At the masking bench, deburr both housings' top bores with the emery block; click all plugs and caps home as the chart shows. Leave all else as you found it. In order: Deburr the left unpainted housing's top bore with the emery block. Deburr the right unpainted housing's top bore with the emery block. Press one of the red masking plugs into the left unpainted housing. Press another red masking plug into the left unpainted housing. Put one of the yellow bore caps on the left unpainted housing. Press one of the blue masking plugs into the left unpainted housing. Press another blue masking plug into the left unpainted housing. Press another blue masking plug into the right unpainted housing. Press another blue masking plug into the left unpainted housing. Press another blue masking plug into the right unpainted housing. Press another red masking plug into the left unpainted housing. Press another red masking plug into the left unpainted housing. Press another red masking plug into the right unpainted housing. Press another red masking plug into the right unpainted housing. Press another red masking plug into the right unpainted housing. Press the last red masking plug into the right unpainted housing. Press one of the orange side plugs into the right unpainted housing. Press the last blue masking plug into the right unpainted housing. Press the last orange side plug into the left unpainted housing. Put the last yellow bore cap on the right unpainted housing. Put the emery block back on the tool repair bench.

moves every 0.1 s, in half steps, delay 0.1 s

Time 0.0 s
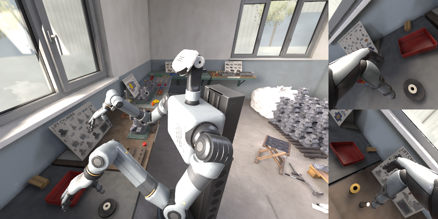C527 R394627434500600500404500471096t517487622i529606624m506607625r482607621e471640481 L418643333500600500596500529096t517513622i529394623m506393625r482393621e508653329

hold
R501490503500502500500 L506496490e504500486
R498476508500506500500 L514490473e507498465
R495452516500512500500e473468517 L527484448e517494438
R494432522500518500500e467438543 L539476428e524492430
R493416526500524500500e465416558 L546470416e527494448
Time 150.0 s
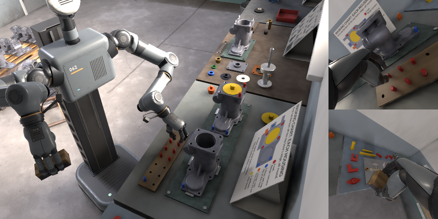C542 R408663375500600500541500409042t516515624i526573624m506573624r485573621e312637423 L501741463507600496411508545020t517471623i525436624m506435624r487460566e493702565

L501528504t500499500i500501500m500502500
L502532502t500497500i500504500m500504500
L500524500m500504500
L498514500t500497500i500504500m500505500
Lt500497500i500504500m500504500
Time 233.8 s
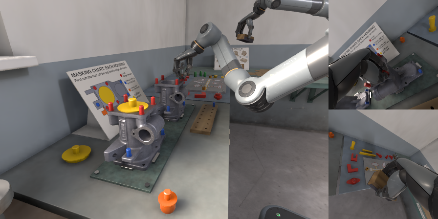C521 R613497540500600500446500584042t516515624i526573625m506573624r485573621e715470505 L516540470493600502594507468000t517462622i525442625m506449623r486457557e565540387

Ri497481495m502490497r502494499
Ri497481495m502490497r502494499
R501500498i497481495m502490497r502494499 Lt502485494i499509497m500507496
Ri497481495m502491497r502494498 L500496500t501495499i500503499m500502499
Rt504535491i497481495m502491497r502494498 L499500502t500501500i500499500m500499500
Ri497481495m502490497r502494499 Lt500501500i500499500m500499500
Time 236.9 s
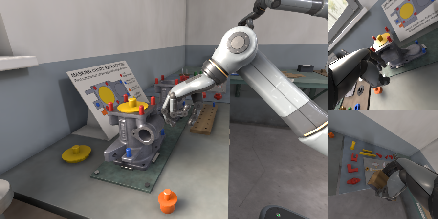C521 R613497540500600500446500584042t516515624i526573625m506573624r485573620e715470506 L507553359492600501599508493030t517476624i526429624m506430625r487460566e603558325

Ri497481495m502491497r502495499 L477554406499490502500e540494475
Ri497481495m502491497r502495499 L472556413500492500500
Ri497481495m502491497r502495499 L468556420500492500500
Ri497481495m502491497r502494499 L467552434
Ri497481495m502491497r502494499 L477544461497496501500
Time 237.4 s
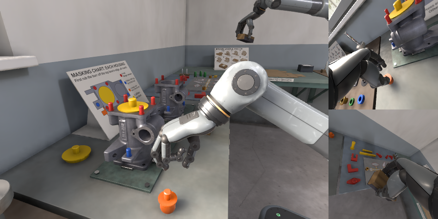C521 R613497540500600500446500584042t516515624i526573625m506573624r485573621e715470506 L501566337492600501600508501030t517476624i526429624m506430625r487460566e609557321

Ri497481495m502491497r502494499 L489532484
Ri497481495m502491497r502494499 L497516497
Ri497481495m502491497r502494499 L500504500
Ri497481495m502491497r502494498 L500500500
Ri497481495m502491497r502494498
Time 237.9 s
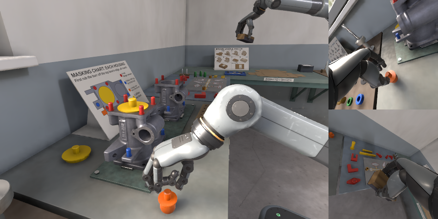C521 R613497540500600500446500584042t516514624i526573625m506573624r485573621e715470506 L497573331491600500600509502030t517476624i526429624m506430625r487460566e609557321

Ri497481495m502491497r502494498
Ri497481495m502491498r502495499
Ri497481495m502491498r502495499
Ri497481495m502491497r502495499 L499498502
Ri497481495m502490497r502495499
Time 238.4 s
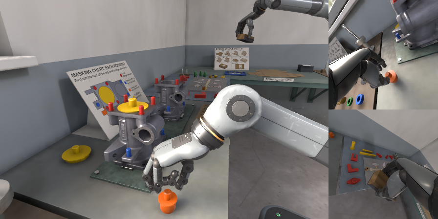C521 R613497540500600500446500584042t516515624i526573625m506573624r485573621e715471506 L497573332491600500600509502030t517476624i526429624m506430625r487460566e609557321

Ri497481495m502491497r502495499
Ri497481495m502491497r502494499
Ri497481495m502491497r502494499
Ri497481495m502491497r502494499 L502508501
Ri497481495m502491497r502494499 L504520501t500499500m500501500
Ri497481495m502491497r502494498 L503526499t500495500i500504500m500505500
Ri497481495m502491497r502494498 L500526500t500495500
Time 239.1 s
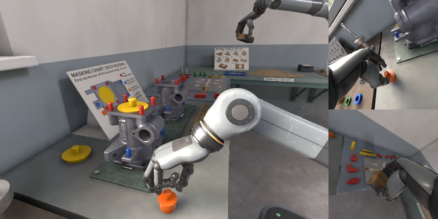C521 R613497540500600500446500584042t516514624i526573625m506573624r485573621e715471506 L498576332491600499600509502027t517475624i526430624m506432625r487460566e611557322

Ri497481495m502491497r502494498 L500520500t500495500i500504500m500505500
Ri497481495m502491497r502495499 Lt500496500i500504500m500505500
Ri497481495m502491498r502495499 Lt500496500i500504500m500505500
Ri497481495m502491498r502495499 Lt500496500i500504500m500505500
Ri497481495m502491497r502495499 Lt500496500i500504500m500505500
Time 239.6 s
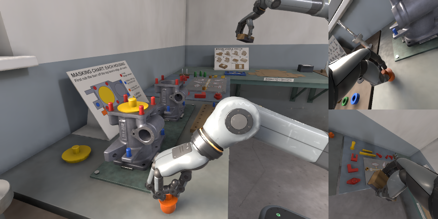C521 R613497540500600500446500584042t516515624i526573625m506573624r485573621e715470506 L498578332491600499600509502013t517468624i525437624m506440625r487460566e611558322

Ri497481495m502490497r502495499 Lt499500500i500504500m500503500
Ri497481495m502490497r502494499 Li500504500m500500499e502488482
Ri497481495m502491497r502494499 Lt501492498i500502499m500504498e502470450
Ri497481495m502491497r502494499 Lt502481494i500505498m500508496r500500498e502458431
Ri497481495m502491497r502494499 Lt503479493i500506497m500510496r500500497e500450430
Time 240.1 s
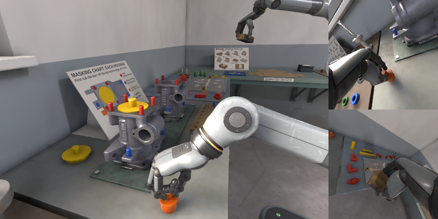C521 R613497540500600500446500584042t516514624i526573625m506573624r485573621e715470506 L497578332491600499600509502010t517467624i525440624m506441625r487460566e612555317

R500498500i497481495m502491497r502494498 L501500498502500501500i499508497r500500497e497446434
Ri497481495m502491497r502494498 Lt502483494r500500497e494440437
Ri497481495m502491497r502494499 Lr500500497e492446449
Ri497481495m502491497r502495499 Lr500500497
Ri497481495m502491497r502495499
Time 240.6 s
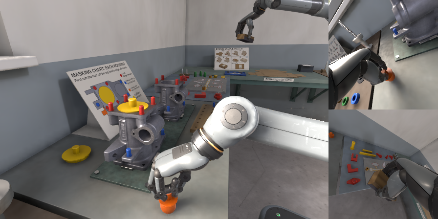C521 R613497540500600500446500584042t516514624i526573625m506573624r485573621e715470506 L498579332491600500600509502008t517465623i525439624m506442625r487460561e610540300

Ri497481495m502491497r502494499 Lr500499497
Ri497481495m502491497r502494499
Ri497481495m502491497r502494499
Ri497481495m502491497r502494498 L502494501r500499498
Ri497481495m502491497r502494498 L504486506503500499500
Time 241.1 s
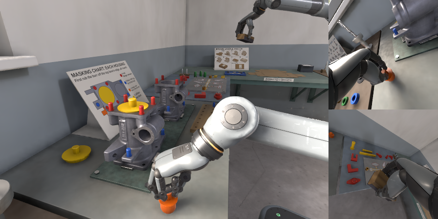C521 R613497540500600500446500584042t516514624i526573625m506573624r485573621e715470506 L498578332491600500600509502008t517465623i525439624m506442625r487458557e610540300

Ri497481495m502491497r502494498 L511480518508500496500
Ri497481495m502491498r502495499 L522480541516500495500
Ri497481495m502491498r502495499 L532482561525502494500e511506504
Ri497481495m502491497r502495499 L537484573530502491500e513508506
Ri497481495m502490497r502494499 L536486575534502488500t502481493i499510497m500510495r500499500e511514510
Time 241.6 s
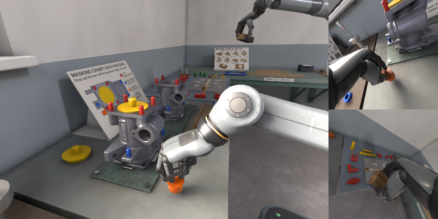C521 R613497540500600500446500584042t516515624i526573625m506573624r485573621e715471506 L504573345496598517600503503008t517465623i525439624m506442625r486458556e613541300

Ri497481495m502491497r502494499 L533486572535502489500t501483494i499508497m500509496e510516514
Ri497481495m502491497r502494499 L529486571537502489500t502481493i499509497m500510495
Ri497481495m502491497r502494499 L525486570537502489500t502478492i499511497m500511495
Ri497481495m502491497r502494498 L522488566535502489500
Ri497481495m502491497r502494498 L520488566535502491500t501483494i499508497m500509496
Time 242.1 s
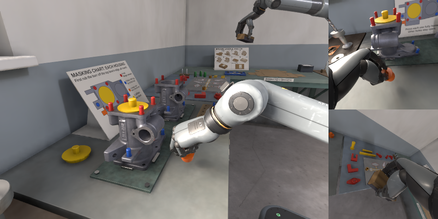C521 R613497540500600500446500584042t516514624i526573625m506573624r485573621e715471506 L512570365506587549600492500008t517465623i525440625m506442625r486457556e615546305

Ri497481495m502491497r502494498 L518488567535502491500
Ri497481495m502491497r502495499 L515488568535502489500
Ri497481495m502491497r502495499 L511490567535502489500
Ri497481495m502491497r502495499 L509490566535500491500
Rt502535491i497481495m502491497r502495499 L507490568537500491500
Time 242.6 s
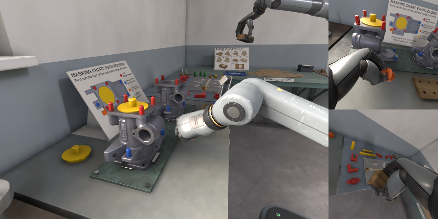C521 R613497540500600500446500584042t516514624i526573625m506573624r485573620e715471506 L516566383514568572599485495008t517465623i525439624m506442625r486457556e615551311

Ri497481495m502491497r502495499 L504490569535502489500
Ri497481495m502491497r502495499 L499490571535502489500
Rt503535491i497481495m502491497r502494499 L494490574535502491500
Ri497481495m502490497r502494499 L488490574535502491500t502482494i499509497
Ri497481495m502490497r502494499 L481490576535502491500
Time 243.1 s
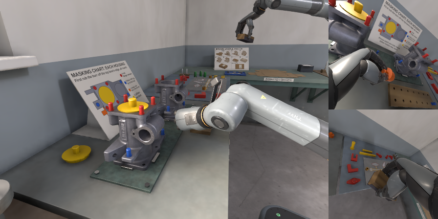C521 R613497540500600500446500584042t516515624i526573625m506573624r485573621e715471506 L516562405521536591596477486008t517465623i525439624m506442625r486457556e612558324

Ri497481495m502491497r502494498 L474492578535500489500
Ri497481495m502491497r502494498 L464492581535500489500t502480492i499510496m500511495
Ri497481495m502491497r502494499 L459492577532500492500t502477491i499512496m500512495
Ri497481495m502491497r502495499 L460494563525500494500t502476490m500512494
Ri497481495m502491498r502495499 L470496551516500495500
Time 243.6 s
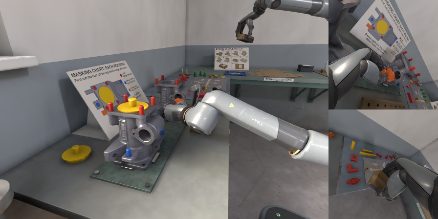C521 R613497540500600500446500584042t516515624i526573625m506573624r485573621e715470506 L507559424524507597594474479007t517465623i525440624m506442625r486457556e604562337

Ri497481495m502490497r502494499 L492498542507500498500
Ri497481495m502490497r502494499 L506498532t502478491
Rt504535491i497481495m502490497r502494499 Lt502481492i499510496m500511495
Ri497481495m502490497r502494498 L503500503t502484494i499509497m500509496
Ri497481495m502490497r502494498 Li499508497
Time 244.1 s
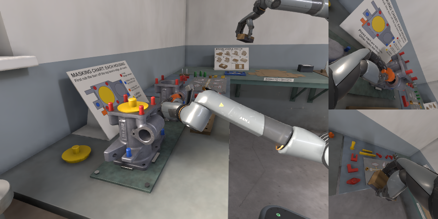C521 R613497540500600500446500584042t516515624i526573625m506573624r485573621e715471506 L506559432524502597594474477008t517465623i525440624m506442625r486457556e600563344

Ri497481495m502490497r502494499
Ri497481495m502491497r502495499
Ri497481495m502491497r502495499
Ri497481495m502491497r502494499
Ri497481495m502491497r502494499 L501500498
Ri497481495m502491497r502494499
Ri497481495m502491498r502494499
Ri497481495m502491498r502494499
